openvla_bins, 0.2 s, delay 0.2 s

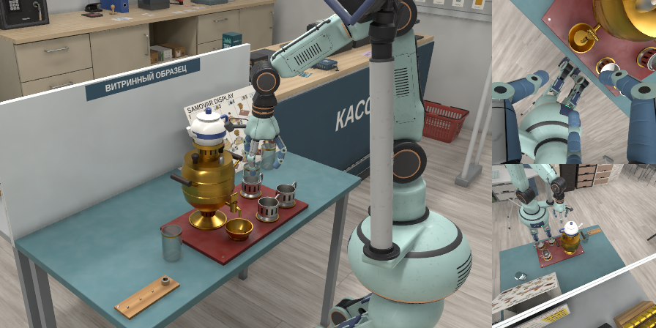R 39 1 1403, -4 89 45, 41 -40 82, 75, tips 0 -46 147, 39 23 146, -40 23 146. Base. Camera 879, 3 -90 -44

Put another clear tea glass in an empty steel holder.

91 134 118 129 125 126 136 128 128 128 128 128 128 128 128 128 128 128 128
